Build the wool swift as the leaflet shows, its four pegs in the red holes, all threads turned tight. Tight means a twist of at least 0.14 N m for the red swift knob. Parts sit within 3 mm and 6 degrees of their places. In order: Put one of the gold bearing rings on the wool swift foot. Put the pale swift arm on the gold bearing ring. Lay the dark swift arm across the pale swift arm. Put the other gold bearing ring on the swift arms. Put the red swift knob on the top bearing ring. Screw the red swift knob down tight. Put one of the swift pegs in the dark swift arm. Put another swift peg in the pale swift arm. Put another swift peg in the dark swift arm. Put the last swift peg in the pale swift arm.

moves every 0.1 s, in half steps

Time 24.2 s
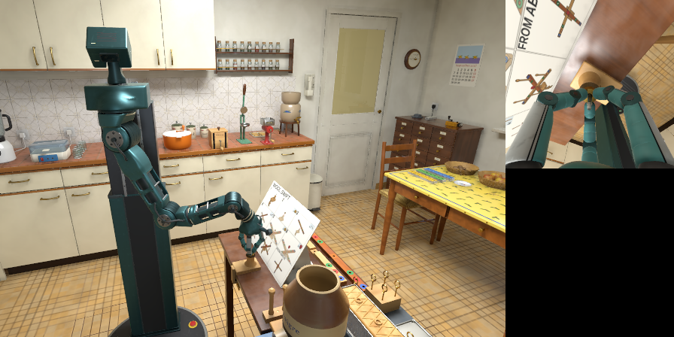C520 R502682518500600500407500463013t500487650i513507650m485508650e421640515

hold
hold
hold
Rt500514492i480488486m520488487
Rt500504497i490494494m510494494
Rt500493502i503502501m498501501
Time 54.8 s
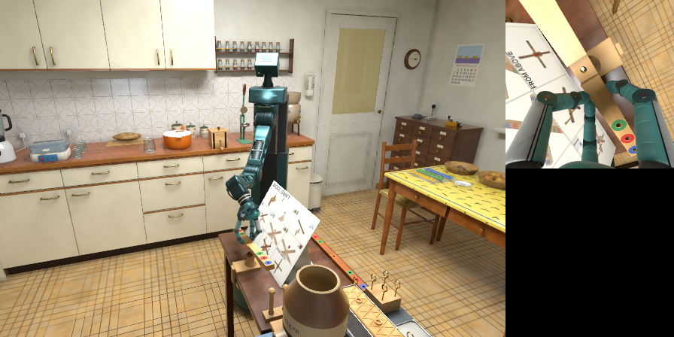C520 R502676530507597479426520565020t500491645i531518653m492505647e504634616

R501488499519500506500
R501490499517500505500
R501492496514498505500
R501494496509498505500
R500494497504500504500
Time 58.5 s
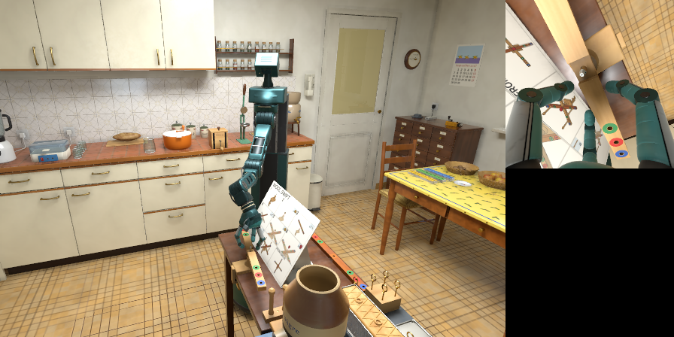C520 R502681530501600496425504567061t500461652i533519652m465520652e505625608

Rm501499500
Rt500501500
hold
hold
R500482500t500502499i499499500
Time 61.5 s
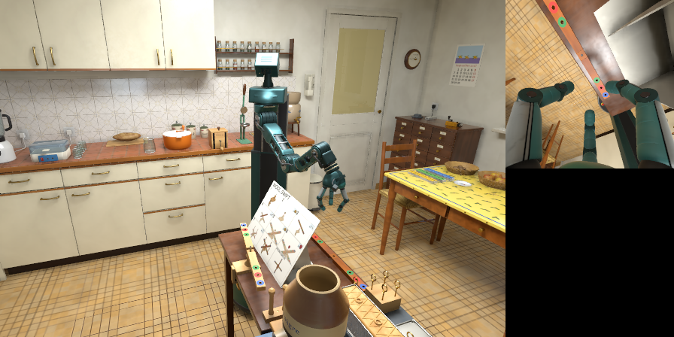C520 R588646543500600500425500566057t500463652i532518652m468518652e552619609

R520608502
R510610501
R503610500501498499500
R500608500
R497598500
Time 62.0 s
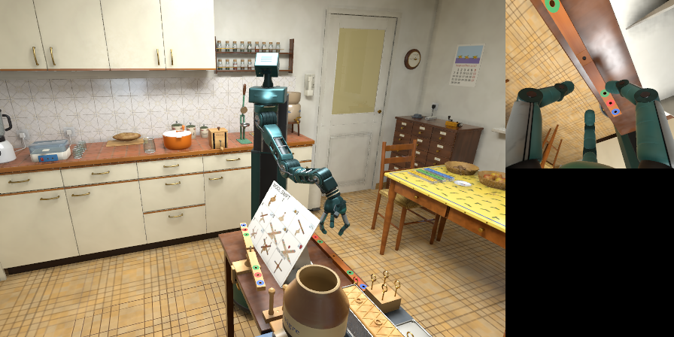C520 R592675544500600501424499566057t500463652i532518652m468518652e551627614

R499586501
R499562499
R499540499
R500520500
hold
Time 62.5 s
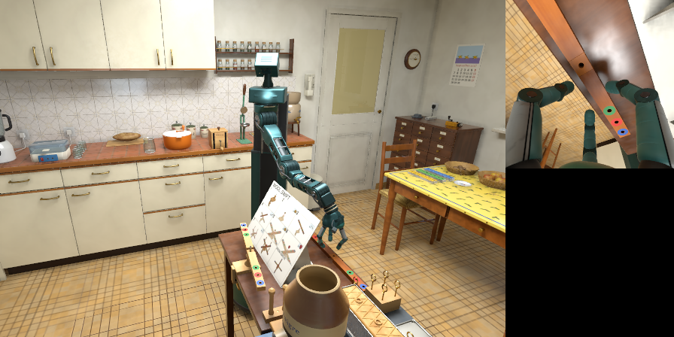C520 R591690544500600501424500566057t500463652i532518652m468518652e550628615

hold
hold
hold
R500512500
R500526497499502501500
R500532497
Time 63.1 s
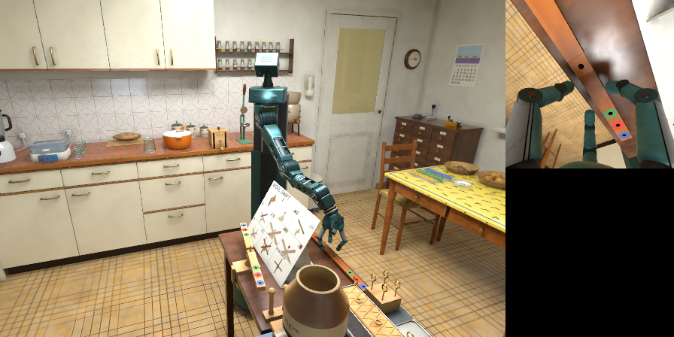C520 R591693544500600500425500566057t500463652i532518652m468518652e551628615

R500528500
R500522500
R500516500
R500508500
hold
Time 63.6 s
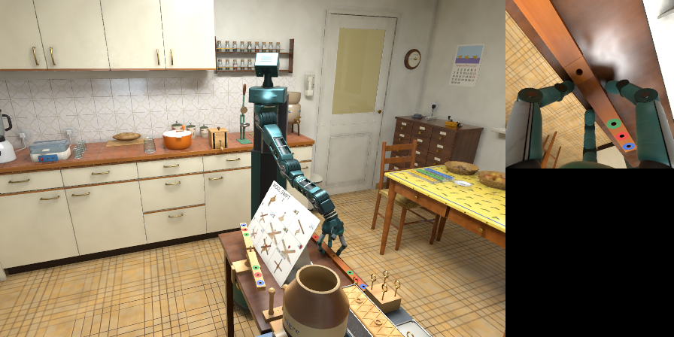C520 R591698543500600500425500566057t500463652i532518652m468518652e551626614

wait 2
Rt500502500i498499500m502499500
Rt500504500i496498500m504498500
Rt500504500
Rt500504500i496498500m503498500
Rt500504500i496498500m503498500
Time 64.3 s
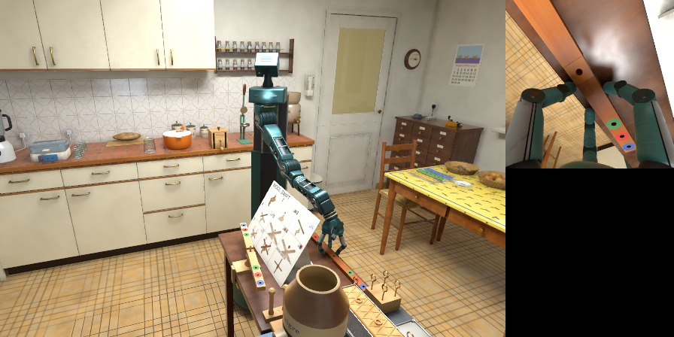C520 R591698543500600500425500566049t500468652i528516652m472516652e551626614

Rt500504500i501500500m503498500
Rt500504500m503498500
Rt500504500m503498500
Rt500504500m503498500
Rt500504500m503498500
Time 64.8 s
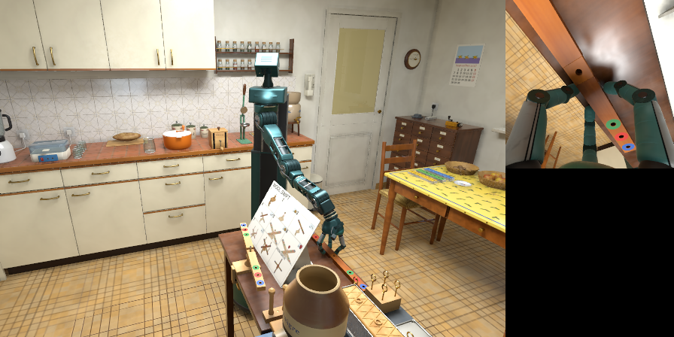C520 R591698544500600500425500566041t500474652i529517652m476514652e551627614

Rt500504500m503498500
Rt500505500m503498500
Rt500505500m503498500
Rt500505500m503498500
Rt500505500m503498500
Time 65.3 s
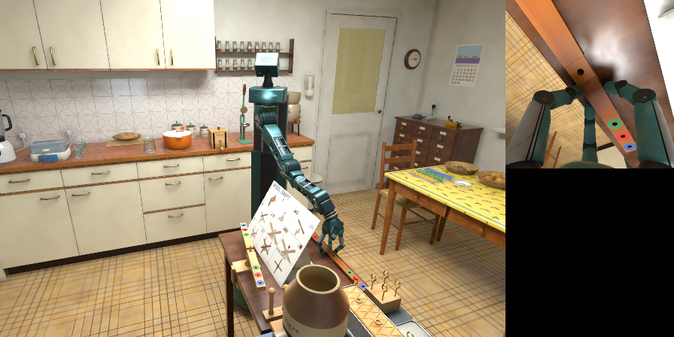C520 R591698544500600500425500566035t500479653i530517652m481511652e551626614

Rt500506500m503498501
Rt500506499m503498500
Rt500507499m504498500
Rt500507499i499500500m505497500
hold
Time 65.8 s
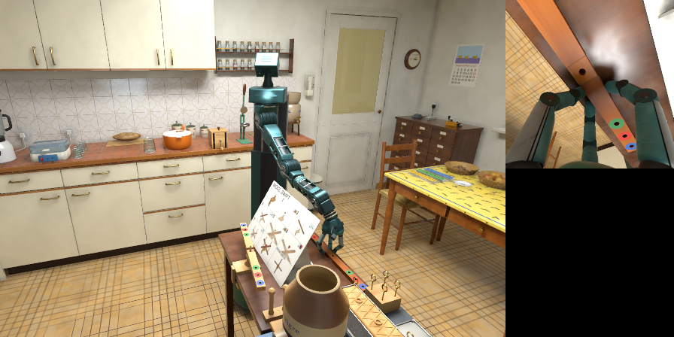C520 R591698543500600500425500566029t500486653i532518653m486508653e551626614

Rt500507499i499500500m504498500
Rt500507499m505497500
Rt500507499m505497500
Rt500507499i499499499m505497500
Rm505497499
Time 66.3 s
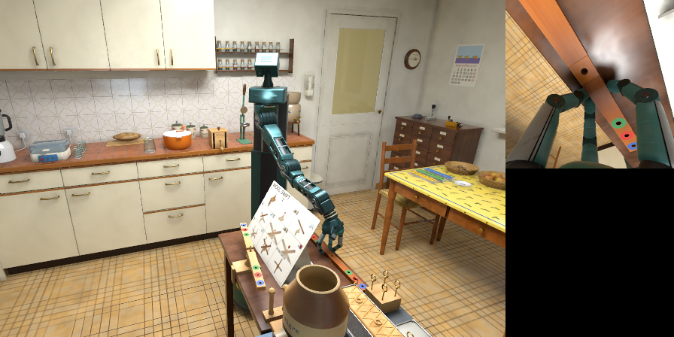C520 R591698544500600500425500566022t500491654i534520653m491505653e551626614

Rt500503499
Rt500510494i486492496m512493493
Rt500519488i474485490m522487483
Rt500525483i466480484m528484475
hold
Rt500521486i470483486m524486480
Rt500517490i476486491m519489486
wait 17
Rt500513491i478487491m515491488
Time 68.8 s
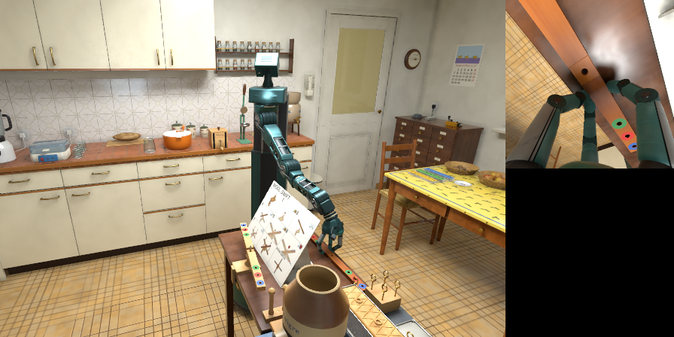C520 R591698543500600500425500566017t500494652i533519652m494503651e551627614

Rt500496497i485492496m500500496
Rt500479500i494497499m482511500
Rt500473501i498499500m477513502
Rt500474502i498499500m474515503
Rm481511501
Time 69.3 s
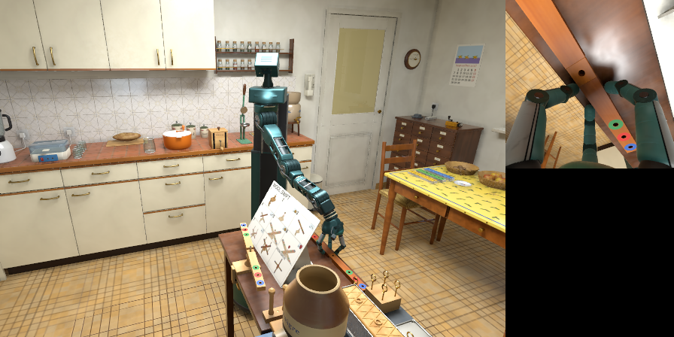C520 R591698543500600500425500566047t500469652i531518652m475515652e551626614

Rt500495500m493504500
Rt500501500m500500499
Rt500501500m503498500
R497500500t500501500
hold
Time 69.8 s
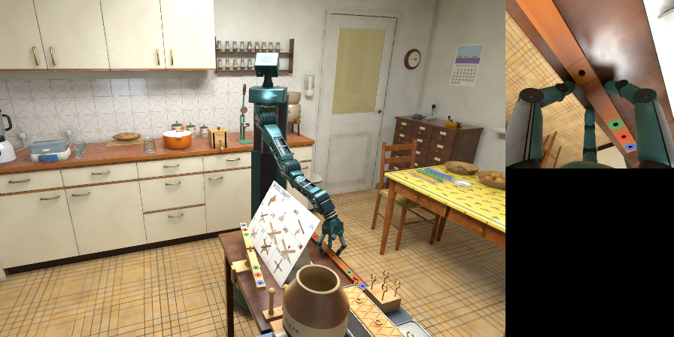C520 R591698543500600500425500566055t500464652i531518653m469518652e551627614

R497500500
R497500500500498500500
R494500500
hold
R497500500
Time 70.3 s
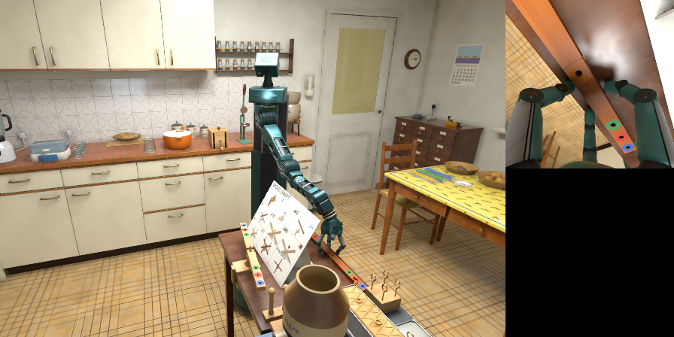C520 R590698544500600500424500566054t500464652i531518653m469518652e550627614

R497500500
R496500499
R496500499500498500500
hold
R497500500
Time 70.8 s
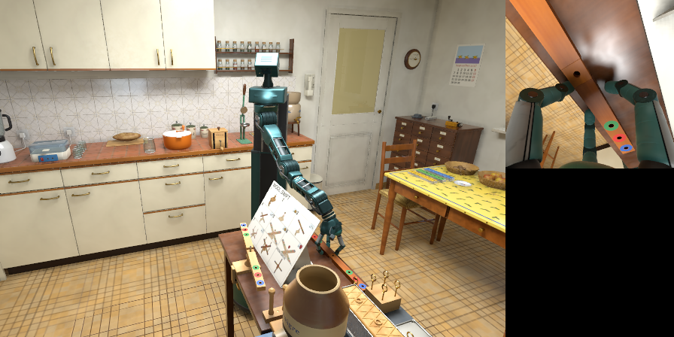C520 R590698543500600500424500565055t500464652i531518653m469518652e550628614

R496500502
R494500500
hold
R497500500
hold
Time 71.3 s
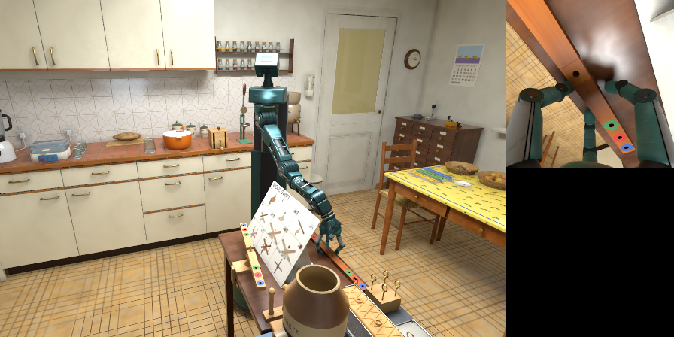C520 R589698543500600500424500565055t500464652i531518653m469518652e549628615

hold
hold
Rt500505500i496497500m504498500
hold
Rt500505500m504498500
Rt500505500i496497500m504498500
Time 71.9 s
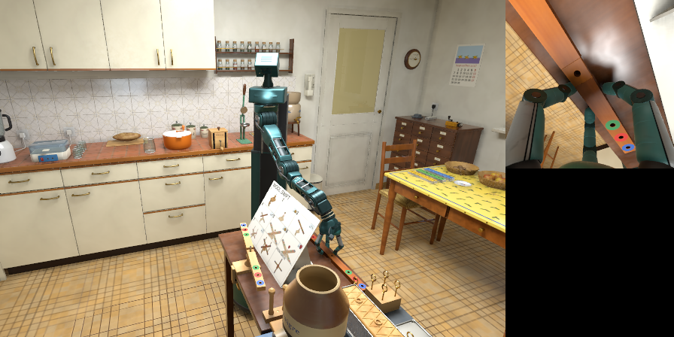C520 R589698543500600500424500565046t500469653i527515652m473516652e549628615

Rt500505500i496497500m504498500
Rt500505500i496497500m504498500
Rt500506500i500500499m504498500
Rt500507499i500500499m499500500
Rt500507499
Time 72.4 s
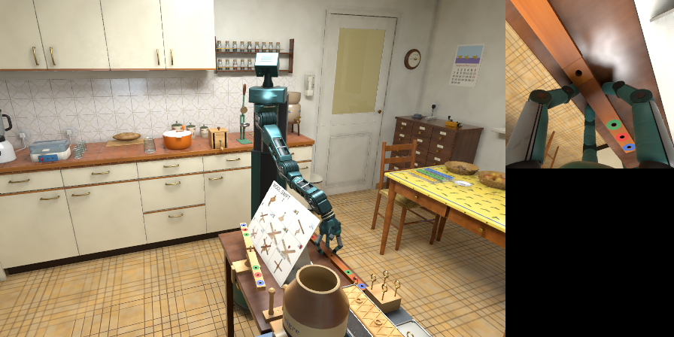C520 R589698543500600500424500565040t500475653i527516653m476514653e549628615

Rt500507499
Rt500506500i499499500
Rt500506500
Rt500507499i499499500
Rt500508499
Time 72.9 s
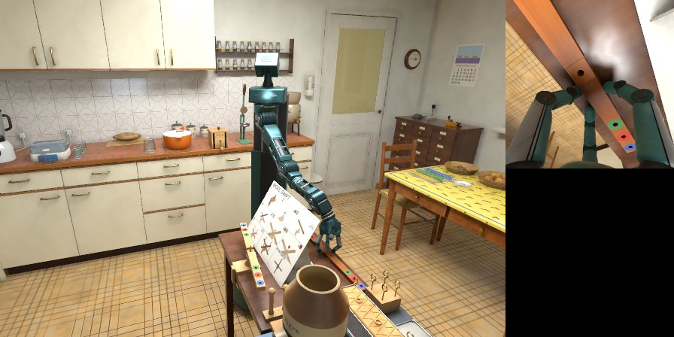C520 R589698543500600500424500565039t500480654i529517653m474515653e549628615

Rt500508499
Rt500508499
Rt500509499
Rt500509498
Rt500509498i497498499
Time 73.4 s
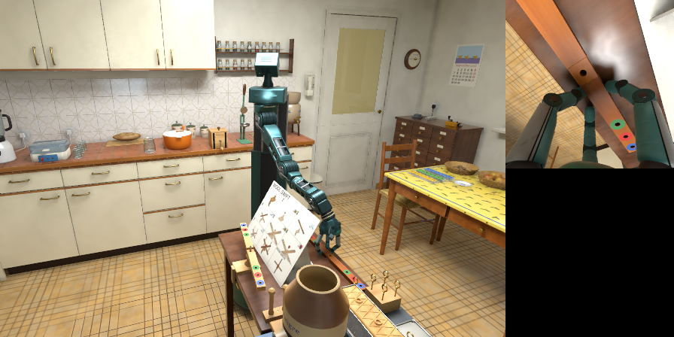C520 R589698543500600500424500565036t500487654i532518654m474515653e549628615

Rt500506498m501499500
Rt500513493i484491494m513493495
Rt500520487i472484487m524486488
Rt500526483i464479481m529483483
Rm520489487
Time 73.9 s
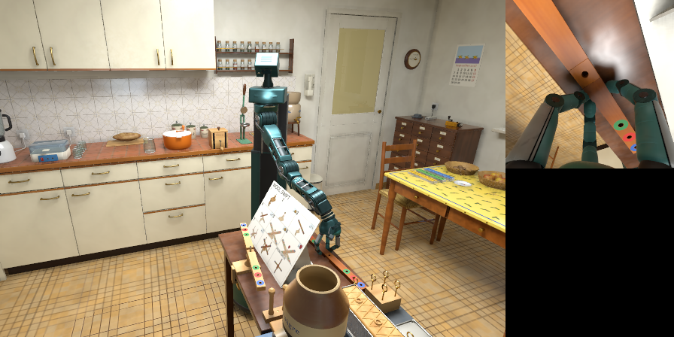C520 R588698543500600500424500565018t500493651i532519653m493504644e549628615

Rm510494494
R500498500500498500500
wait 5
R500498500
hold
R500498500
hold
hold
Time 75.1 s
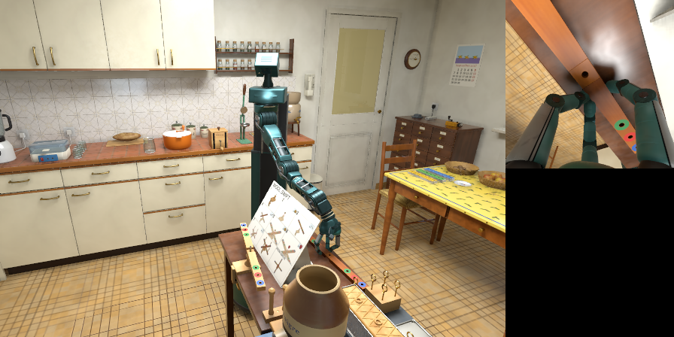C520 R589698543500600500423500564017t500494651i532519653m493504644e549628615

R500486500
R500472500
R500456500
R500446500
R500442500
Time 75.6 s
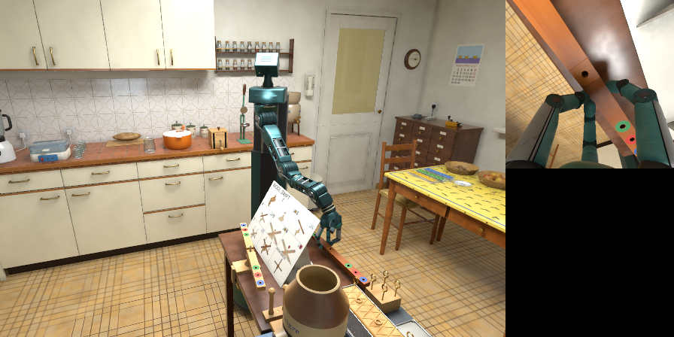C520 R589688543500600500423500564017t500494651i532519653m494504644e549630615

R500448500
R500458500
R500470500
R500484500
hold
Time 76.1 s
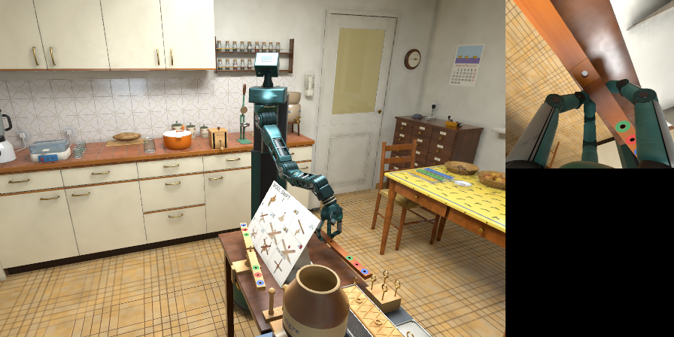C520 R589680543500600500423500564017t500494651i532519653m494504644e549629615

hold
hold
hold
R499480501500502500500
R496460502
R494436503499504499500
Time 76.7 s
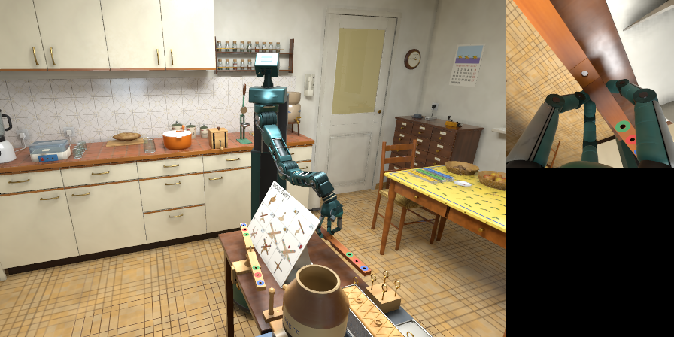C520 R588675544500600500424500565017t500494651i532519653m494504644e549629615

R493418505499506499500
R492406503497506500500
R492402503499504501500
R492400503500506500500
R492400503500506500500
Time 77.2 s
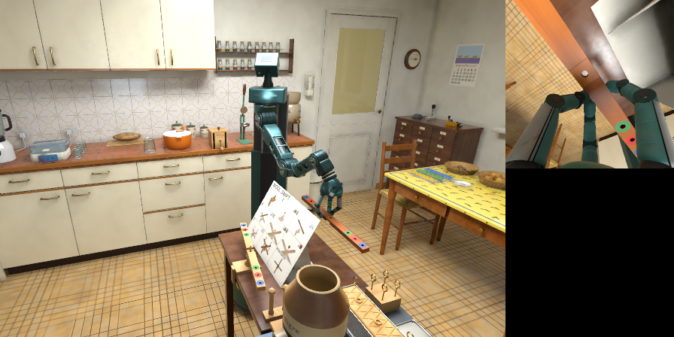C520 R586650544500600498428501569017t500494651i532519653m494504644e550624612

R487402502500506500500
R480404501500506500500
R467408500497506500500
R455414496497506500500
R437430492499508501500
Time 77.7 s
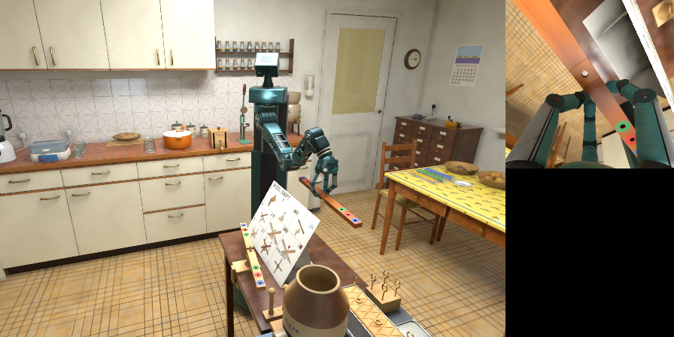C520 R578626544500600496432503573017t500494651i532519653m494504644e549615605

R422446488500508500500
R413468486499508499500
R406484485497508500500
R403494482499508501500
R403498482499508501500
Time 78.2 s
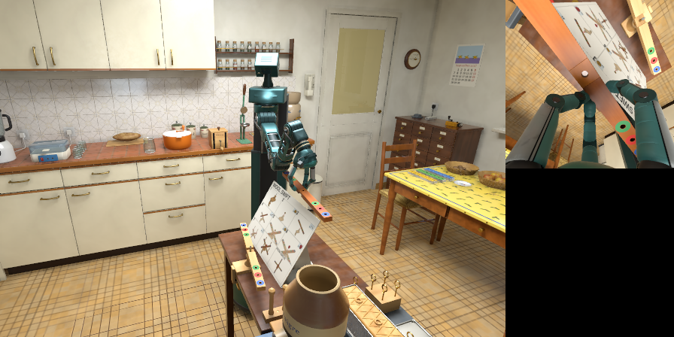C520 R554620540500600495438504578017t500494651i532519653m494504644e537612601

R406506482499508501500
R407518483497508500500
R411534481
R417546481500502500500
R424558482
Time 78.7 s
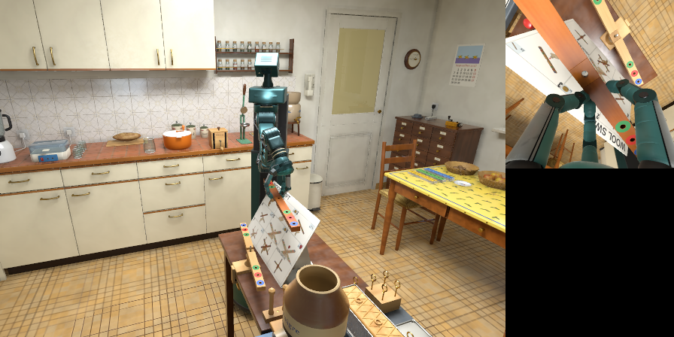C520 R530628535500600495441504581017t500494651i532519653m494504644e522615601

R430564485
R436568485
R438572484
R440576486
R443578486
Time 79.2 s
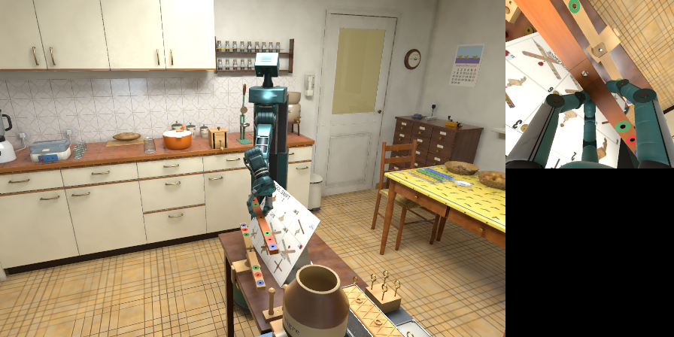C520 R513648531500600495441504581017t500494651i532519653m494504644e512622605

R450580487
R458582489
R471572493
R484560496
R491544498
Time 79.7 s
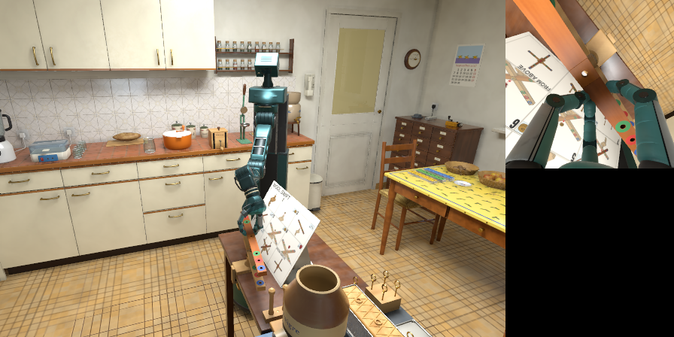C520 R505667528500600495441504581017t500494651i532519653m494504644e508626608

R496532499
R497516500
hold
hold
hold
hold
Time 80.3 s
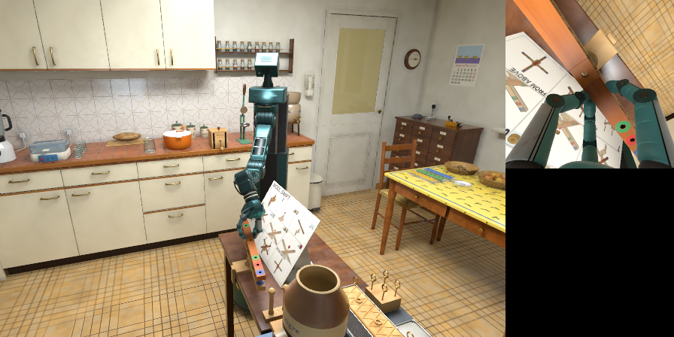C520 R505670528500600494441504581017t500494651i532519653m494504644e507627609

R500506500499500501500
R500512500
R501516501
R501514501
R500512500
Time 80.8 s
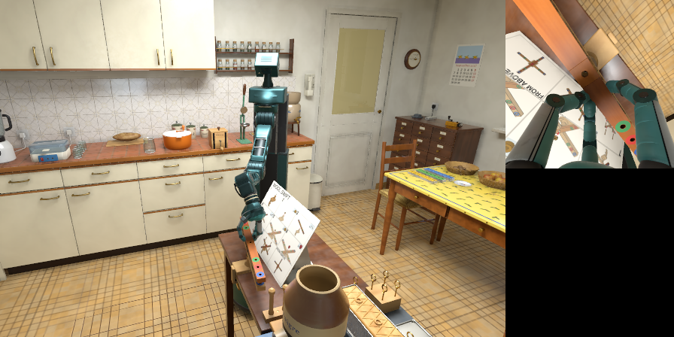C520 R505673528499600494441504581017t500494651i532519653m494504644e508628610

R501510499
R500508500
R500508500
R500506500
R500506500
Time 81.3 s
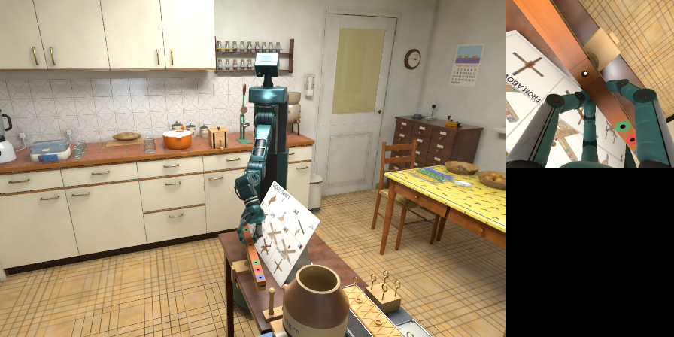C520 R505676528499600494441504581017t500494651i532519653m494504644e508628610

R500506500
R500506500
hold
hold
hold
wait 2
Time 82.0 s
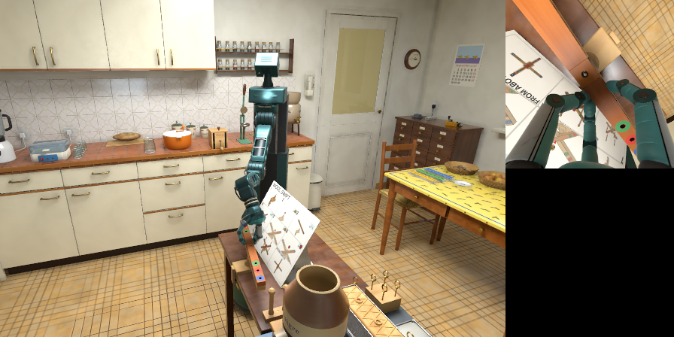C520 R505677528499600494441504581017t500494651i532519653m494504644e508628610

R499502501
hold
hold
hold
R500502500t500517489i467481484m507496496
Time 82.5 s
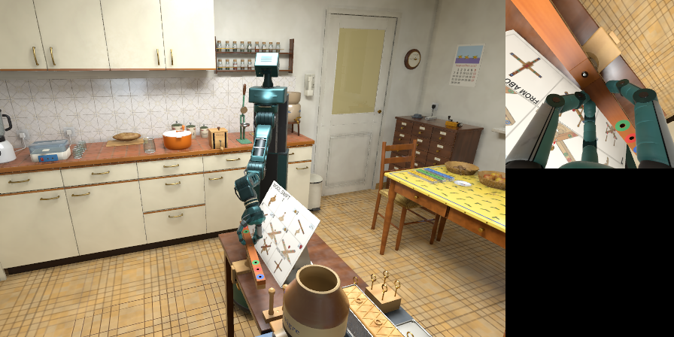C520 R505677528499600494441505581017t500494651i532519653m494504644e508628610

Rt500497497i480488492m494504503
Rt500477501i496498498m478513507
Rt500471502i502501499m473516508
Rt500472502m473516506
Rt500482501i505503501m482510503
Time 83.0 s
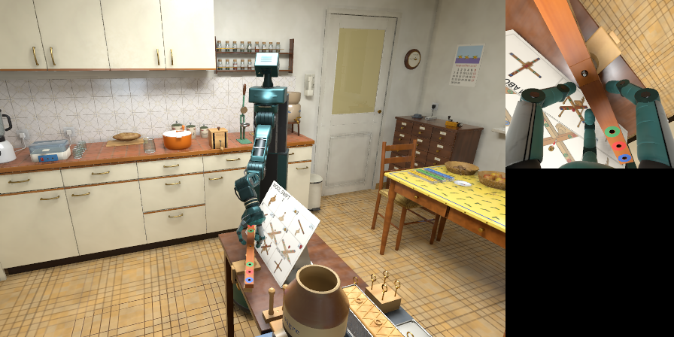C520 R505677528499600494441505581058t500464652i533519652m467519652e508628610

Rt500493500i502501500m494503500
Rt500499500m501499500
hold
hold
hold
hold
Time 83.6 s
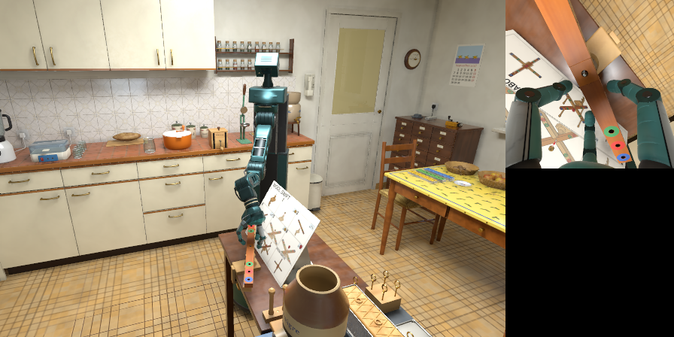C520 R505677528499600494441505581062t500461652i534520652m466520653e508628610

R501484501t500505500i496497500m505497500
R503464500501500501500t500511500i491495500m510494500
R510442501506498505500t500512500i490494500m511494500
R520428502512498511500t500512500i490494500m511494500
R536420503512496516500t500502499i497498499m504498498
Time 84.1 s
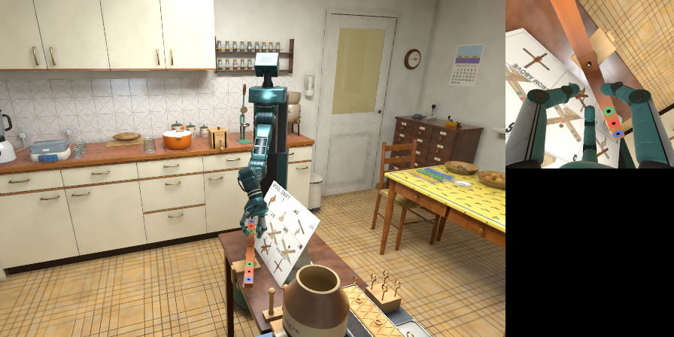C520 R507664529494600499440497580036t500474652i523514652m477513653e510625607

R550418505511494518500t500510496i487493495m513492494
R559416510503494511500t500503500i497498500m503498500
R559414513496496504500t500505499i494497498m506497498
R560416514490496502500t500510496i487492494m513492494
R560418514490496502500t500498501i502501501m498501501
